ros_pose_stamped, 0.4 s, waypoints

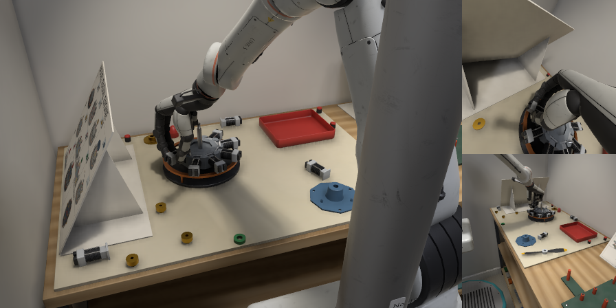R 663 208 89, -1 10 -99, 88 47 4, 19, tips 21 46 177, 34 87 178, 9 86 177, -14 61 79, -31 59 72. Base. Camera -245 326 628, 82 -24 -52, -29 -96 -2
pose: {position: {x: 0.6632, y: 0.2081, z: 0.0892}, orientation: {x: -0.512, y: -0.857, z: -0.042, w: 0.029}}
gripper: {position: 0.0189}
thumb: {thumb_x: 0.0214, thumb_y: 0.0463, thumb_z: 0.1765}
index: {index_x: 0.0340, index_y: 0.0869, index_z: 0.1782}
middle: {middle_x: 0.0094, middle_y: 0.0861, middle_z: 0.1774}
ring: {ring_x: -0.0142, ring_y: 0.0609, ring_z: 0.0791}
little: {little_x: -0.0310, little_y: 0.0591, little_z: 0.0721}
base: {forward: 0.0000, left: 0.0000, turn_left: 0.000}

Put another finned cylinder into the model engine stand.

pose: {position: {x: 0.6633, y: 0.2094, z: 0.0844}, orientation: {x: -0.523, y: -0.851, z: -0.027, w: 0.034}}
gripper: {position: 0.0040}
thumb: {thumb_x: 0.0233, thumb_y: 0.0629, thumb_z: 0.1715}
index: {index_x: 0.0325, index_y: 0.0771, index_z: 0.1753}
middle: {middle_x: 0.0086, middle_y: 0.0795, middle_z: 0.1749}
ring: {ring_x: -0.0143, ring_y: 0.0608, ring_z: 0.0789}
little: {little_x: -0.0302, little_y: 0.0589, little_z: 0.0730}
